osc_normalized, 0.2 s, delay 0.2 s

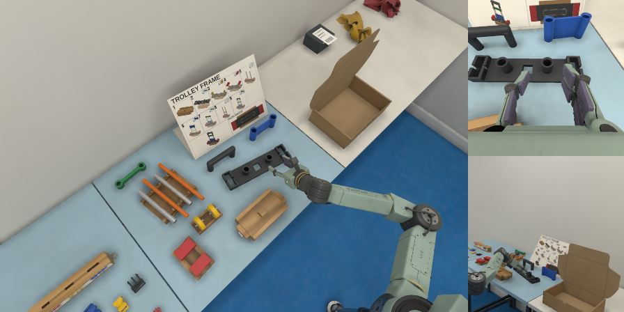R 798 -187 91, 76 -17 -62, -21 -98 0, 60. Base. Camera 574 311 1142, 32 -33 -89, -68 -74 3

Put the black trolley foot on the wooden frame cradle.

[0.000, 0.000, 0.000, 0.000, 0.000, 0.000, 0.00, 0.000, 0.000, 0.000]
